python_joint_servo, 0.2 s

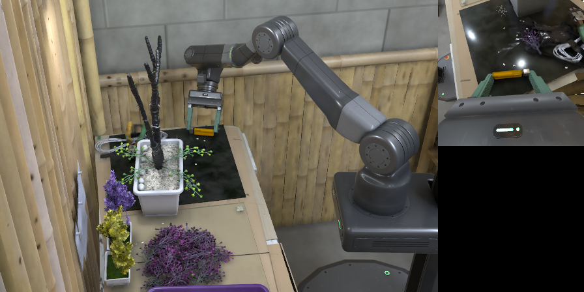R joints 42 72 39 37 97 52, 569 -347 763, 10 71 -69, 99 -15 0, 79. Torso joints 371. Base. Camera 475 1307 1906, 2 -81 -59, -100 -2 0
arm.servo_j([0.732, 1.256, 0.681, 0.648, 1.694, 0.904])
arm.gripper.move(0.079)
torso.move(0.371)
base.move(0.000, 0.000, 0.000)

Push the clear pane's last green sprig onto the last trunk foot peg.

arm.servo_j([0.732, 1.244, 0.682, 0.648, 1.703, 0.910])
arm.gripper.move(0.075)
